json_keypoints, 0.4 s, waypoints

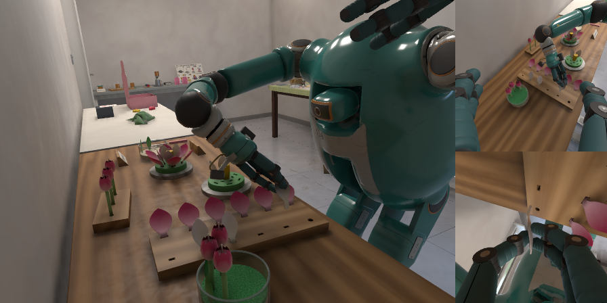R 387 103 894, -63 34 -70, -4 -91 -41, 0, tips 0 -7 146, 12 7 147, -12 6 147. L 392 315 1175, 51 -70 -50, -84 -52 -13, 126, tips 0 75 145, 12 -74 147, -12 -74 147. Base. Camera 716 597 1159, -38 -87 -31, -91 42 -6
{"right": {"points": [462.1, 62.8, 977.7, 386.9, 112.3, 897.7, 386.2, 94.0, 889.6], "thumb": [0.0, -7.5, 145.8], "index": [11.5, 7.0, 147.1], "middle": [-11.5, 6.3, 147.1]}, "left": {"points": [330.6, 398.4, 1235.4, 330.4, 276.6, 1165.4, 453.6, 352.7, 1185.1], "thumb": [0.0, 75.2, 145.4], "index": [11.5, -74.1, 146.5], "middle": [-11.5, -74.1, 146.5]}, "base": [0.0, 0.0, 0.000]}

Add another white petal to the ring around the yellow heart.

{"right": {"points": [463.9, 47.2, 1004.8, 375.7, 58.5, 923.6, 383.1, 41.3, 915.7], "thumb": [0.0, -1.9, 143.3], "index": [11.5, 2.2, 145.3], "middle": [-11.5, 0.8, 144.7]}, "left": {"points": [330.7, 398.4, 1235.2, 330.5, 276.6, 1165.2, 453.6, 352.7, 1184.9]}}
